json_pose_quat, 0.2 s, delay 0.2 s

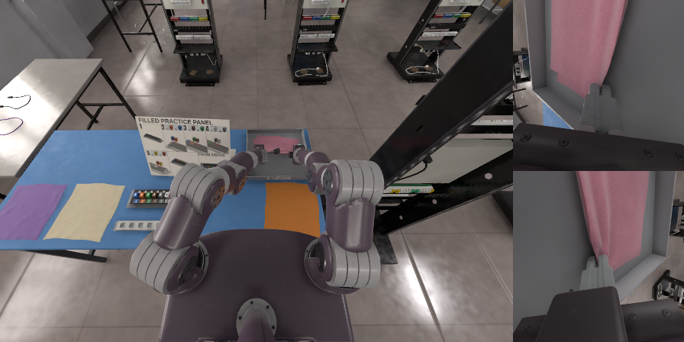R 628 -208 24, 64 0 -77, 77 1 64, 3. L 633 -13 24, 65 1 -76, -76 0 -65, 2. Base. Camera 12 -1 858, 52 0 -86, 0 -100 0
{"right": {"position": [0.628, -0.208, 0.024], "rotation": [0.240, 0.662, 0.668, 0.242], "gripper": 0.003}, "left": {"position": [0.633, -0.013, 0.024], "rotation": [0.247, -0.664, 0.663, -0.242], "gripper": 0.002}, "base": [0.000, 0.000, 0.000]}

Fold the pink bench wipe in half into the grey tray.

{"right": {"position": [0.626, -0.208, 0.027], "rotation": [0.237, 0.663, 0.669, 0.238], "gripper": 0.017}, "left": {"position": [0.632, -0.013, 0.029], "rotation": [0.245, -0.665, 0.662, -0.244], "gripper": 0.017}}
